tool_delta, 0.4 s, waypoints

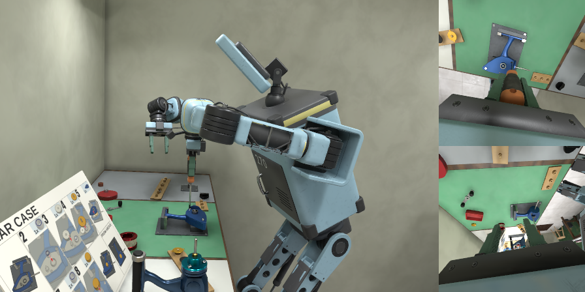R -229 310 1380, 15 83 -54, 96 1 28, 48. L -78 336 1187, -1 100 0, -11 0 99, 32. Base. Camera 540, 1 19 98, 100 -7 0

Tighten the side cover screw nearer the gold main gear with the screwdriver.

R500500500 L499500503501500419468
